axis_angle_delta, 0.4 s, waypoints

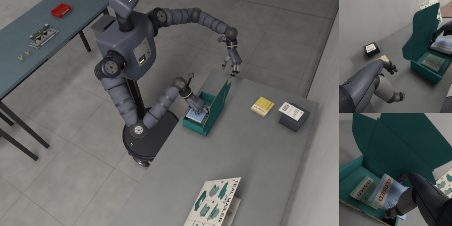R 483 -53 122, -1 0 -100, 100 -1 -1, 88, tips 15 -5 124, 23 98 125, 6 98 125, -10 43 56, -22 42 51. L 519 271 154, -19 -38 -91, -90 44 0, 62, tips 15 -9 124, 24 -86 125, 6 -86 125, -10 -40 66, -21 -39 59. Base. Camera 837 -760 1255, -36 45 -82, 86 51 -10

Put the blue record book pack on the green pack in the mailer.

right position: 0.6 5.5 -0.7; rotation: 0.59 -0.38 -0.72 0.7; gripper: 7.4; thumb: 0.0 2.3 0.2; index: -0.1 -1.4 0.2; middle: 0.0 -1.1 0.0; ring: 0.0 -0.1 0.0; little: 0.1 -0.1 0.1
left position: 0.0 0.0 0.0; gripper: 6.2; thumb: 0.0 0.0 0.0; index: 0.0 0.0 0.0; middle: 0.0 -0.1 0.0; ring: 0.0 0.0 0.0; little: 0.0 0.0 0.0
base: 0.0 0.0 0.0
